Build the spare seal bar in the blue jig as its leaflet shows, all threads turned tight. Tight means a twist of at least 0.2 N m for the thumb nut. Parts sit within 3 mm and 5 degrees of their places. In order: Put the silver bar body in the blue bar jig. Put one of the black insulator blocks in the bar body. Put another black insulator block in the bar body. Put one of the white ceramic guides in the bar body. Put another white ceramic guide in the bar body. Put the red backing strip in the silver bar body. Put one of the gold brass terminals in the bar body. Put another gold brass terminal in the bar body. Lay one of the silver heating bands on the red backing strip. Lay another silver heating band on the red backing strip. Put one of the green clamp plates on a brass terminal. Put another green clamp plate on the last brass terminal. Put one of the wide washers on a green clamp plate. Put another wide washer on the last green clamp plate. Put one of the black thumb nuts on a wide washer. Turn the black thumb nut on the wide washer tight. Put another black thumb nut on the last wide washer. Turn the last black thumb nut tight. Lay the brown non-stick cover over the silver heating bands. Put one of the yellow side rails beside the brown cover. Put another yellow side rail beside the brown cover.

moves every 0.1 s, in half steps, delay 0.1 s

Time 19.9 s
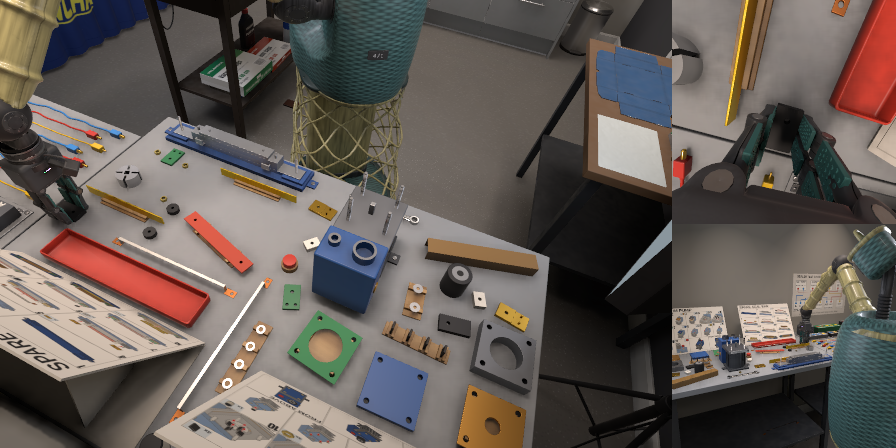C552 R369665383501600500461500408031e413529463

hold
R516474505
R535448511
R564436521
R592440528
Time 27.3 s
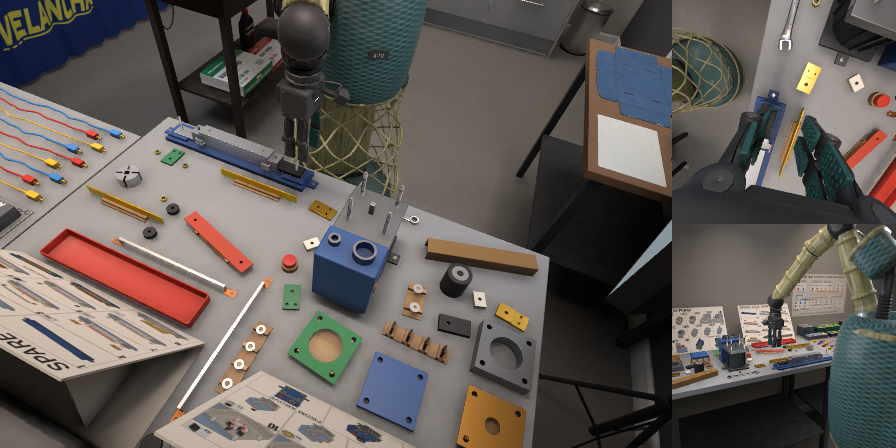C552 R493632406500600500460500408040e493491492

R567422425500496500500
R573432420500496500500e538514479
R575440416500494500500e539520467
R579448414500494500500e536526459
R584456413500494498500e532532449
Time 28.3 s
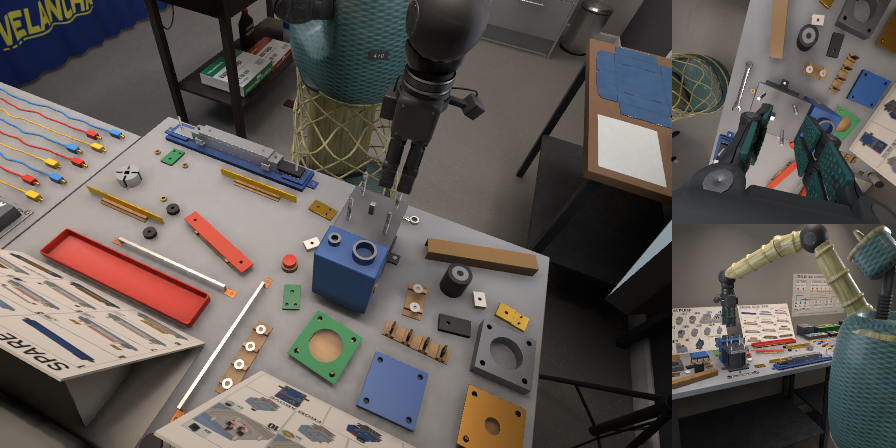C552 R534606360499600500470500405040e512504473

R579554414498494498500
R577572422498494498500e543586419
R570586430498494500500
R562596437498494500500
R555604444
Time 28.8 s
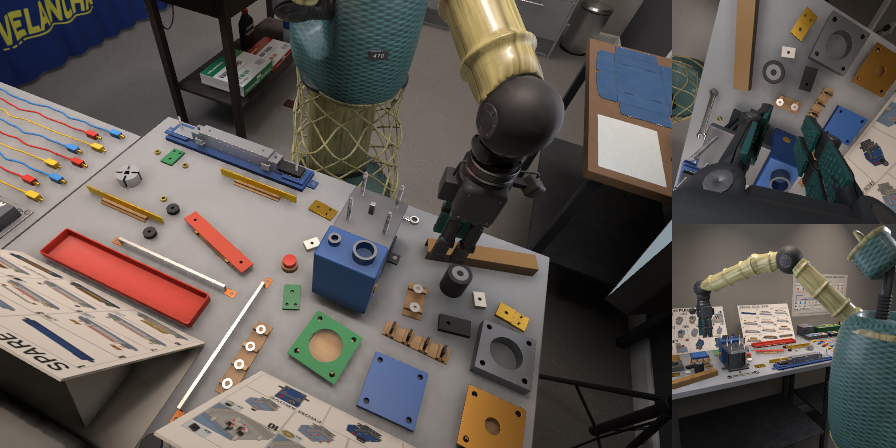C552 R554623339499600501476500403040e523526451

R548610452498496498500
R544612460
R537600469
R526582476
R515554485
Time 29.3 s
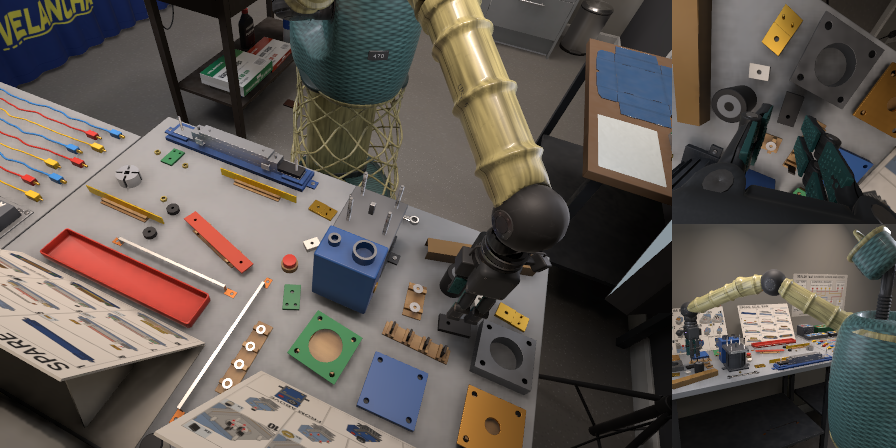C552 R566650327500600501478501402040e529551435

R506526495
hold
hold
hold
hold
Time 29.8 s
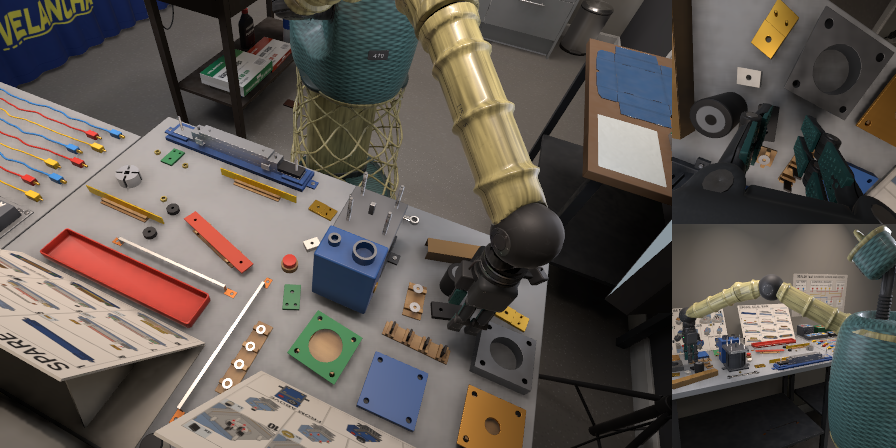C552 R567655326500600500478500402040e530556433

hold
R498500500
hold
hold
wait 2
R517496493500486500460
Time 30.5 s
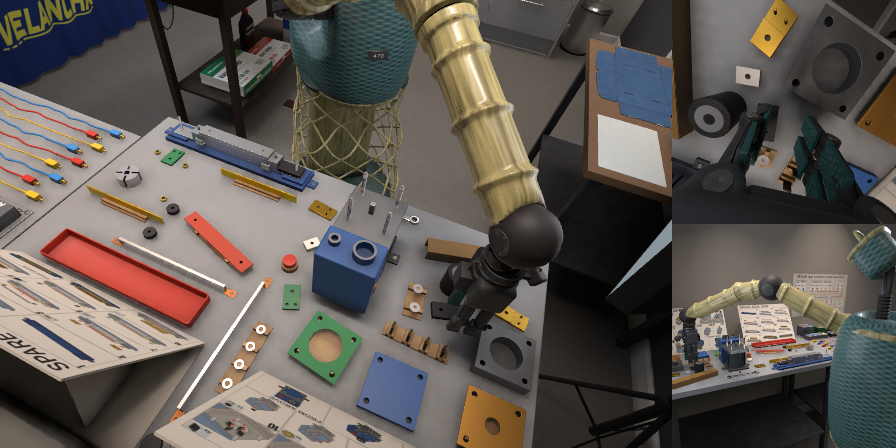C552 R567655326500600500478500402040e530556433

R529492486500474500500
R523496490500480500500
R508500497
hold
hold
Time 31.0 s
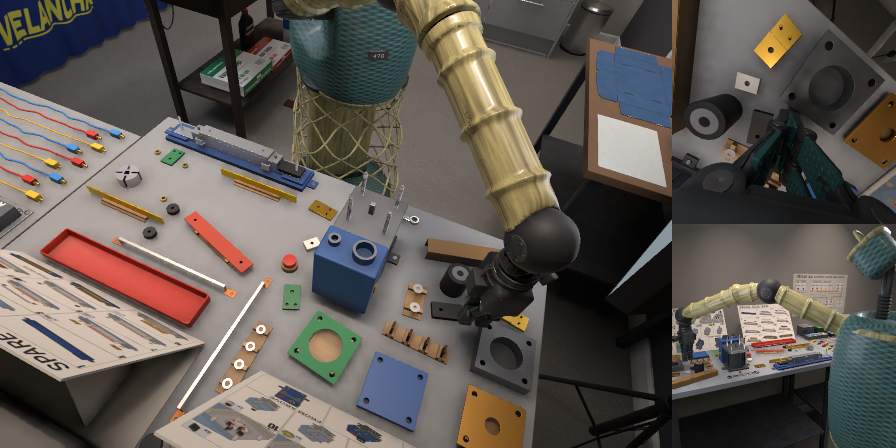C552 R571654324500600500491500400000e530560431

hold
hold
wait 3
R503482514
R505468531
R505476541500498500500e511452531
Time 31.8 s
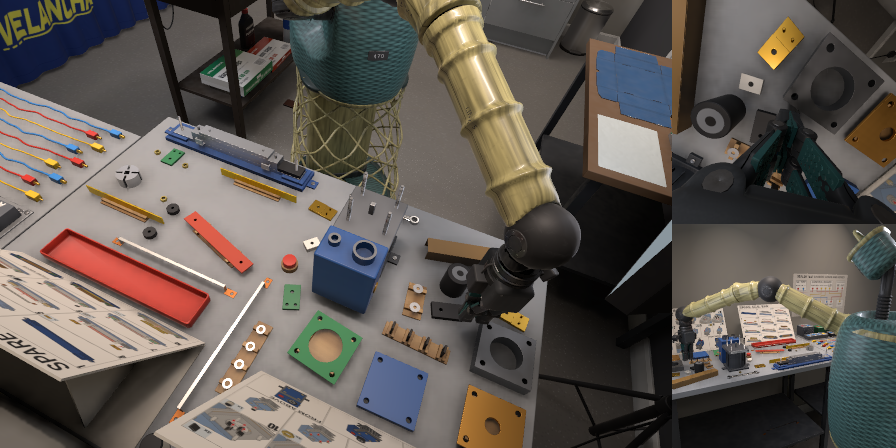C552 R572652326500600500491500400000e530558432

R501496540
R500504524
R501502508
hold
hold
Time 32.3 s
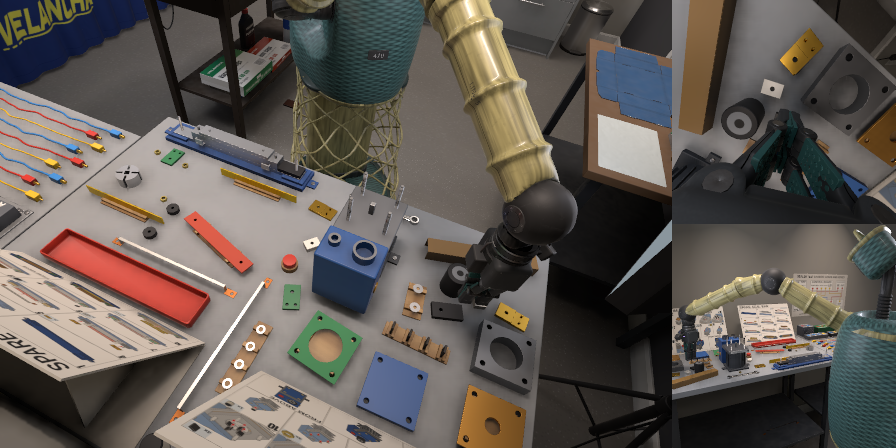C552 R572651333500600500492500400000e532549437

hold
hold
R490514501
R480528500
R476534500
R476532502
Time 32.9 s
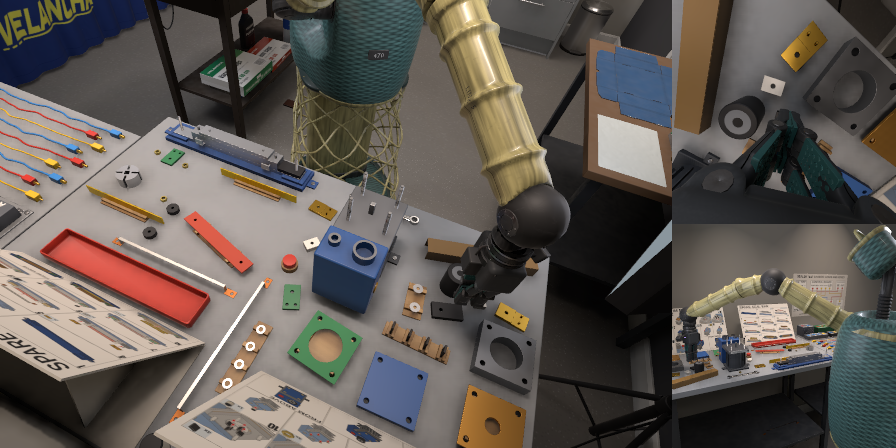C552 R570654333500600500492500400000e531550437

R478532502
R480530500
R486520501
hold
hold
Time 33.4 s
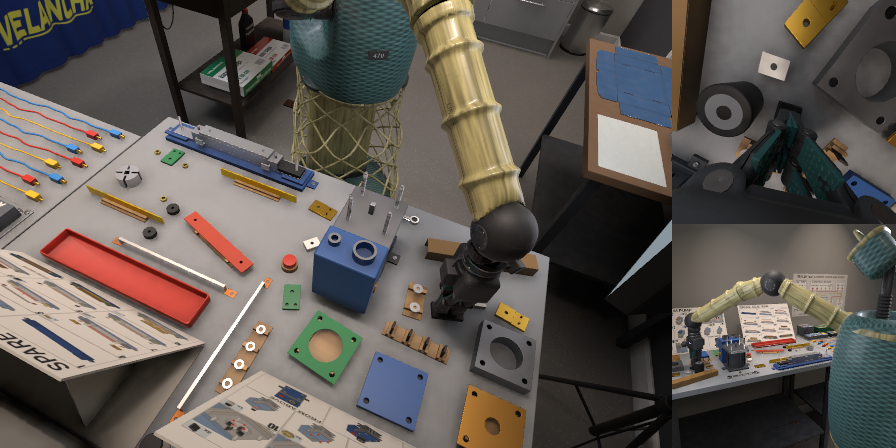C552 R564662333500600500492500400000e529551435

hold
hold
hold
R500500500
R500504500
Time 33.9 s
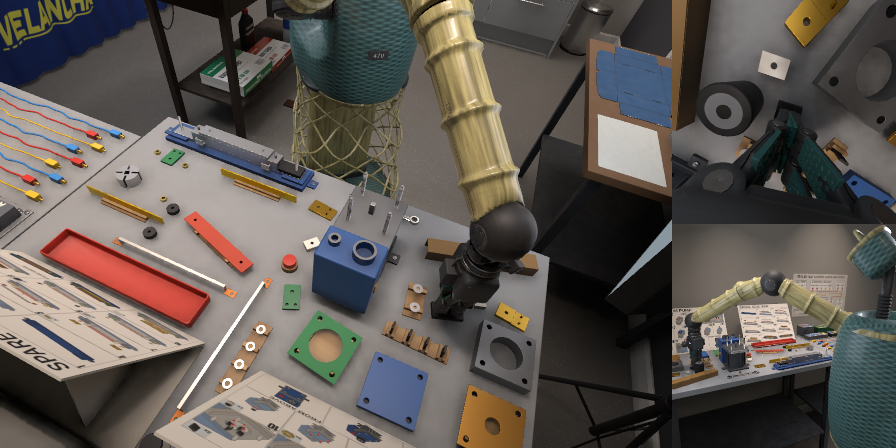C552 R564662333500600500492500400000e529551435

R500508500
R500506500
R500504502
R500504502
R500506500
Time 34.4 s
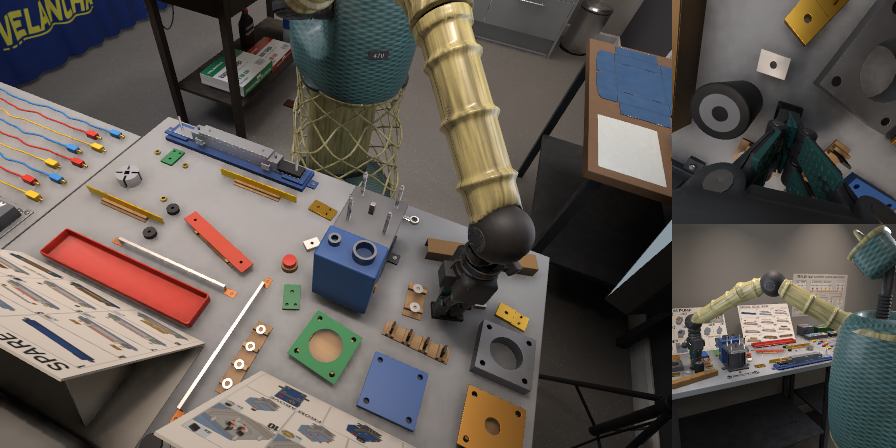C552 R564663333500600500492500400000e529552434

R502508500
R500500500
hold
hold
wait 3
R502500498
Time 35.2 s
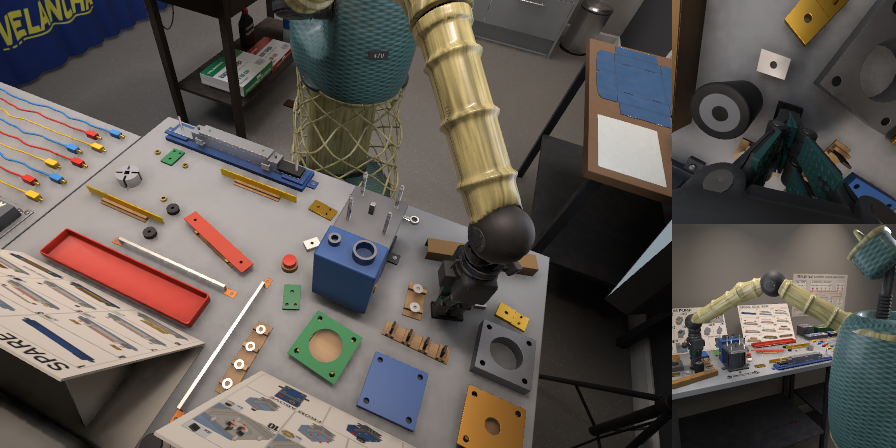C552 R564663333500600500492500400000e529552434

R504502494
R507504489
R507504485
R507504483
R509504483
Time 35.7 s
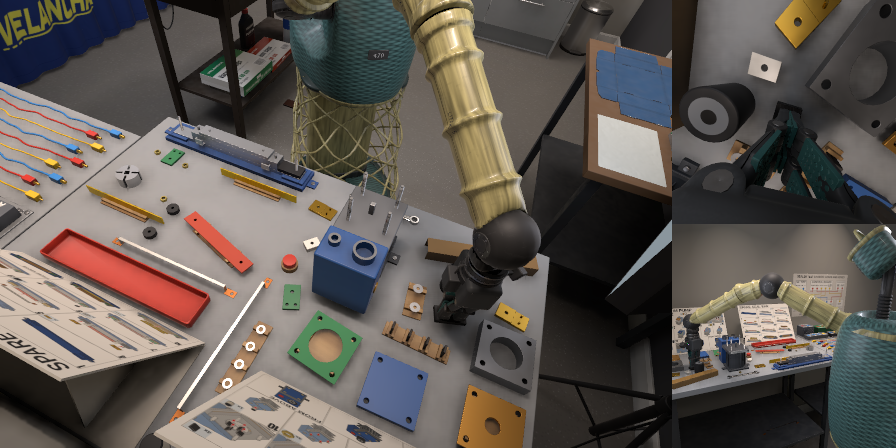C552 R566663330500600500492500400000e529554433

R509504483
R507504485
R505504488
hold
hold
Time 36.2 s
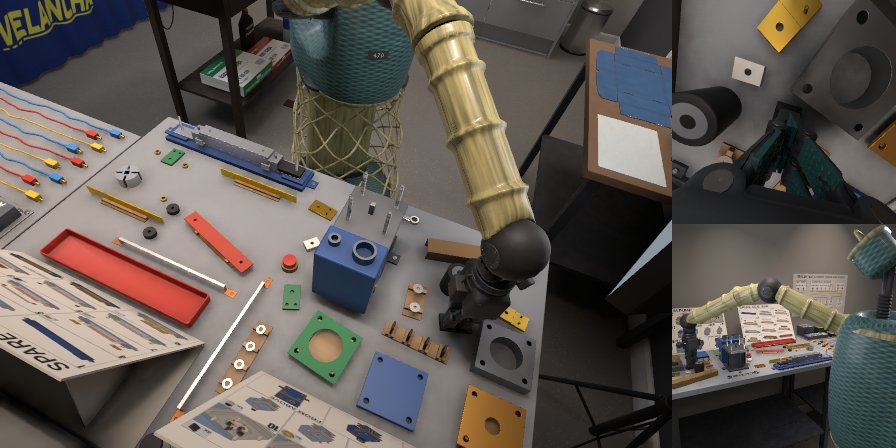C552 R567663326500600500492500400000e529560431

R500494500
R498478498500500500540
R488456497500500500540
R476440496500500500540
R469430491500500502534
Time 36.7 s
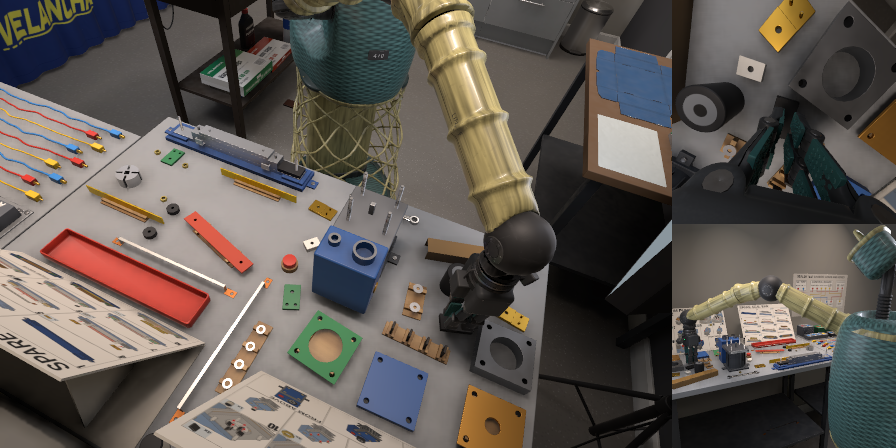C552 R566657326500600500492500400024e528557431

R473430486
R506472499
R537520515
R537548515
R518546505
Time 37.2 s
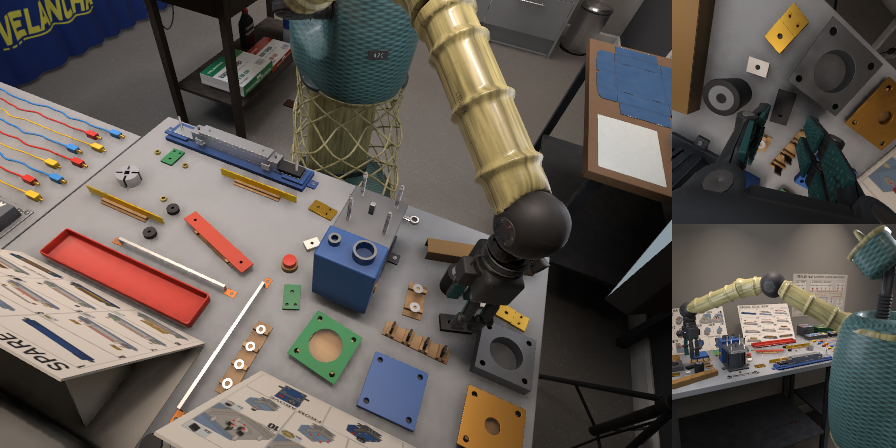C552 R567650326499600500492500400046e527553433

R504530500
hold
R502498502
hold
hold
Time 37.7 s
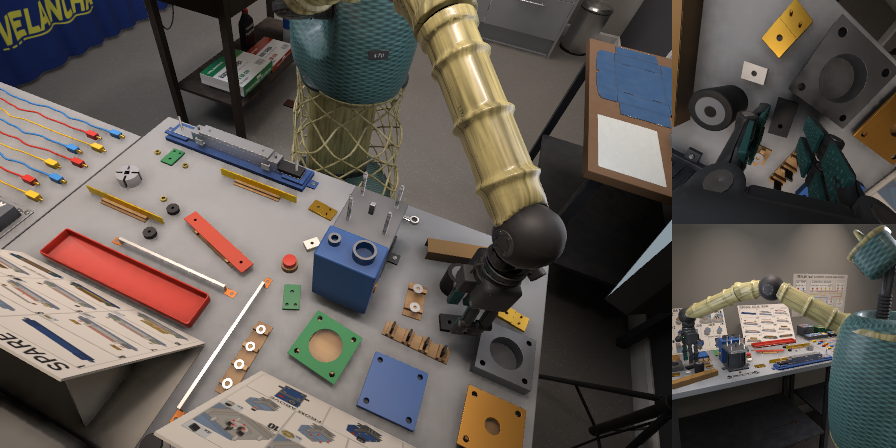C552 R568655326499600500492500400046e529556432

R500504502500502498500
R502508504500506498500
R500510504
R500510502
R500510500
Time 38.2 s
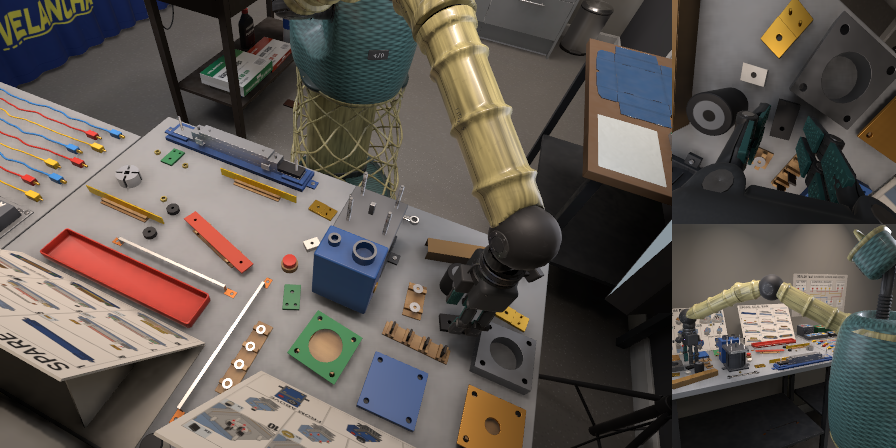C552 R568657327500600500489500401046e529556432

R500510500
R500510500
R500512500
R500512500
R500510500
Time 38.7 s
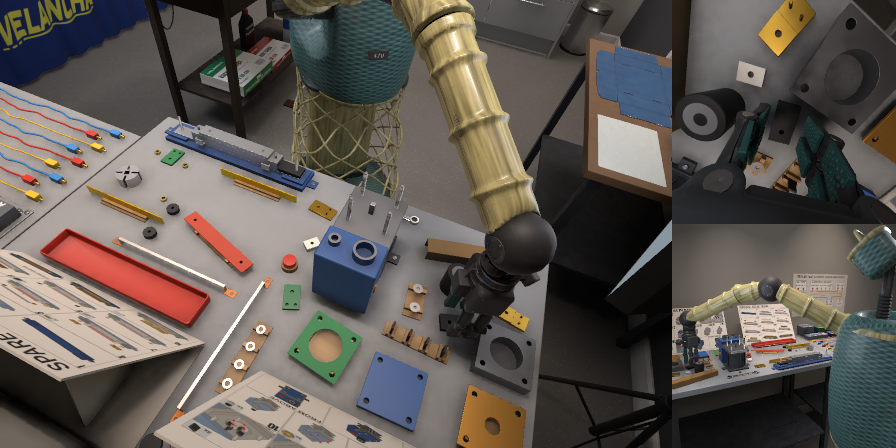C552 R568660327500600500489500401046e529558431

R500510502
R502510502
R502512500
R500510500
R500510500
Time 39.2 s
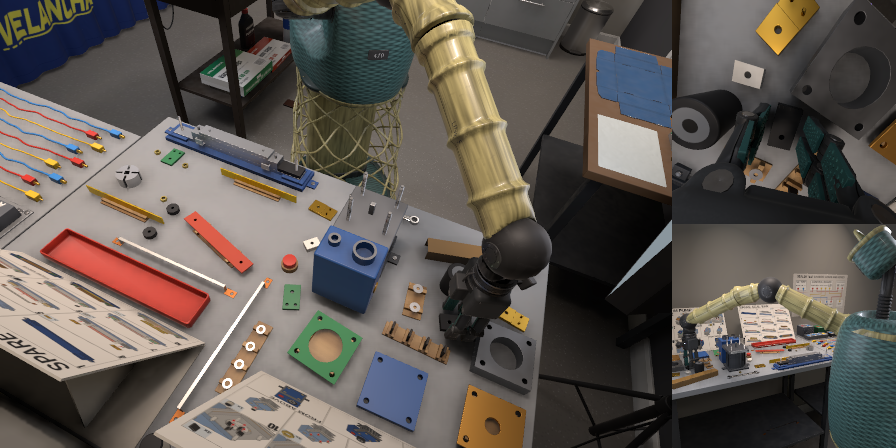C552 R568663327500600500489500401046e529559431

R500508500
hold
hold
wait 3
R500498502
hold
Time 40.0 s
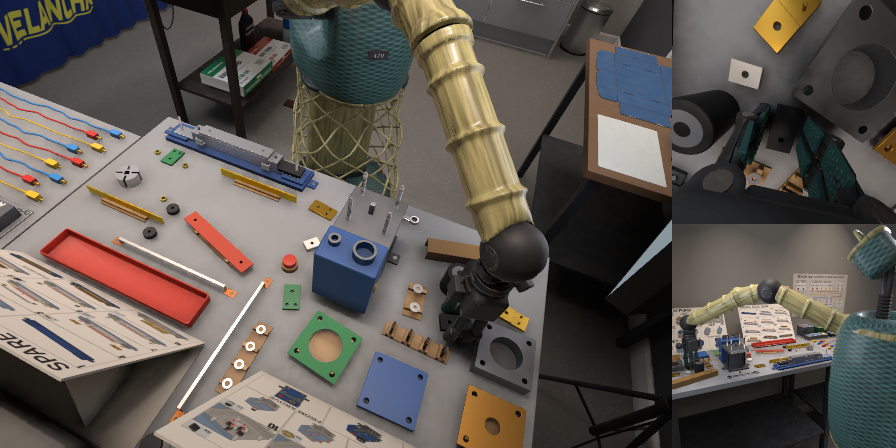C552 R568665327500600500489500401046e529560430

hold
hold
R502500500500500500460
R502498500500500500460
R500498500500500500460
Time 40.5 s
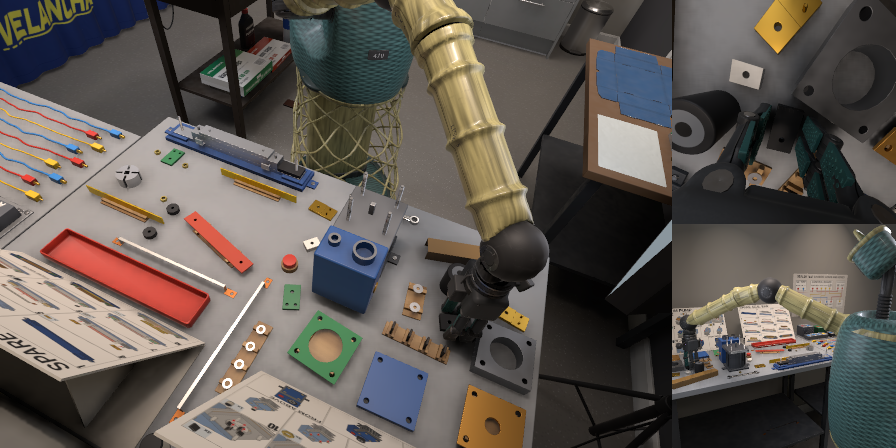C552 R568664327500600500489500401036e529560430

R500500500500500500490
R500500500500500500490
R500500500500500500490
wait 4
R500476502
R498450502e503474514
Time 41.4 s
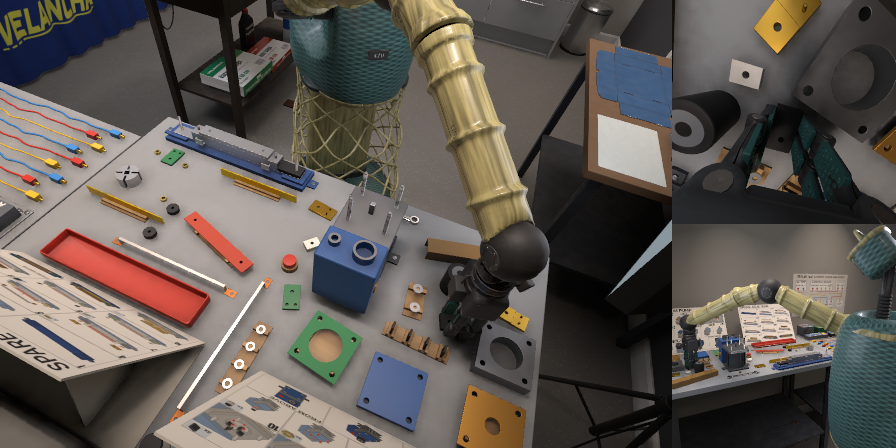C552 R568664327500600500489500401031e529560430

R484424499
R466412499
R446402501500500500500
R431400506
R418402515
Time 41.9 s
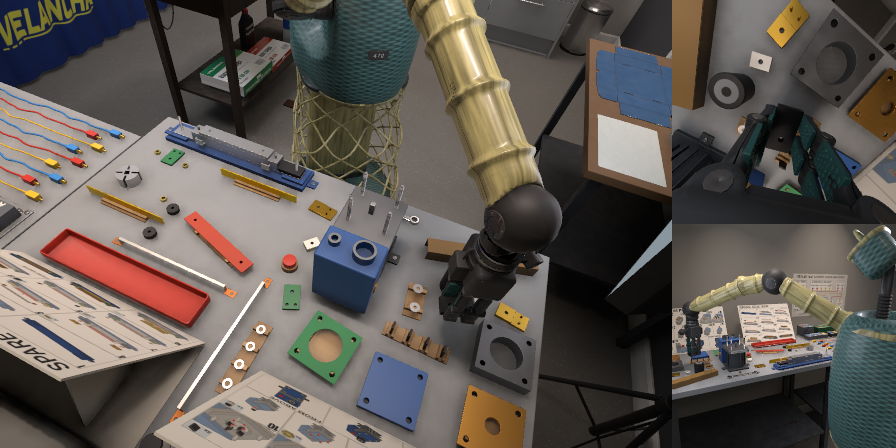C552 R561645327500600499489499401031e525548435

R412410523
R403422532502504500500
R396434539502506500500e452426546
R394446547500506502500e454428550
R393456551500508502500e447432552
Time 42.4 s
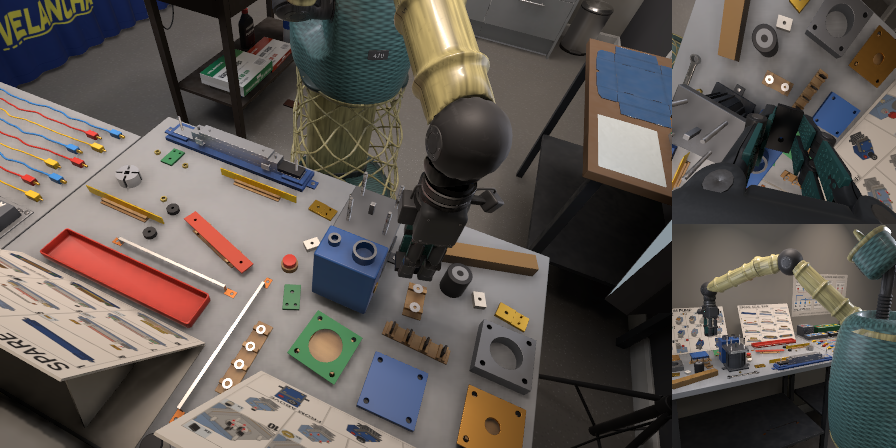C552 R536622334501600499487500401031e511526446

R391466559502510502500e445436552
R388474563502510500500e447440554
R392482567502510500500
R394488571502510502500
R395494575502510502500
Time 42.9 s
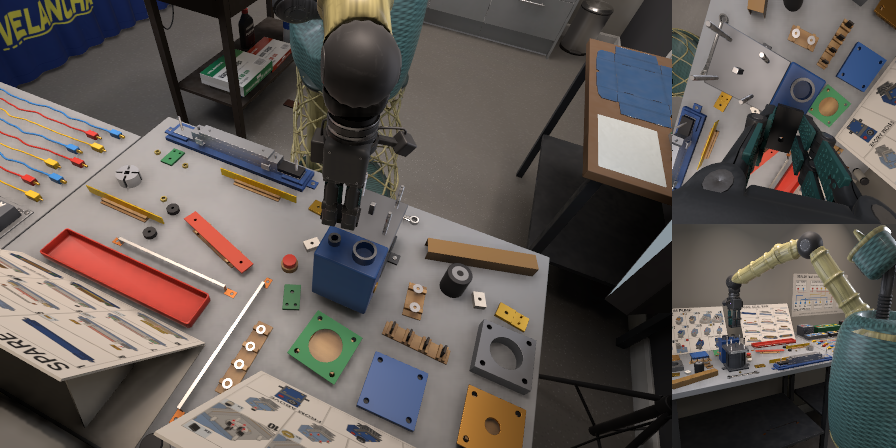C552 R506613350501600499478499402031e495508461

R395500577502512502500
R399506580502512502500
R403510582502510500500e459466555
R404514586500510500500
R406516586500510502500
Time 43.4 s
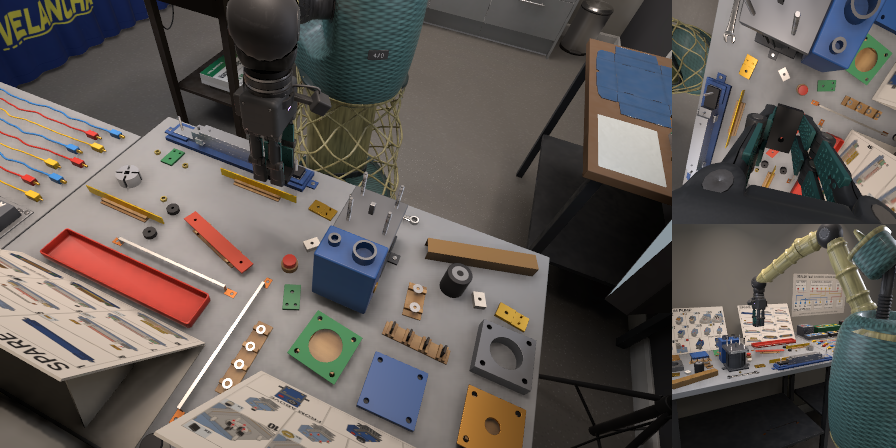C552 R479614372501600499469500405031e482497476

R408520589502510502500
R412524589502508502500
R414528591502506502500e464482549
R416530593502506502500e464484547
R420532596e460486547
